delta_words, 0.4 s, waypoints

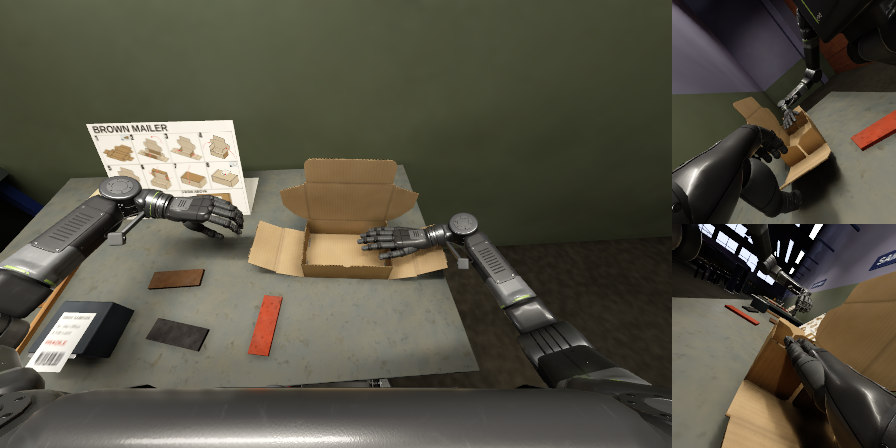R 152 605 317, -48 87 -10, -88 -47 8, 29, tips 54 104 75, 27 143 97, 4 153 102, -17 145 97, -40 122 87. L -281 482 330, 50 87 2, -87 50 3, 55, tips 15 -12 124, 21 -82 125, 4 -83 126, -13 -83 122, -28 -85 109. Base. Head 0 52. Camera 617, 0 80 60, 100 0 0

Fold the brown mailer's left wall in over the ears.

R down 7 near 2 tipnear 1 open 1t500500501i500500500r500501500l500500499 L left 30 down 29 near 2 tipnear 2 cw 1 open 1t500501500i500500500m500500499r500500500l500500500 B500500500 E499500
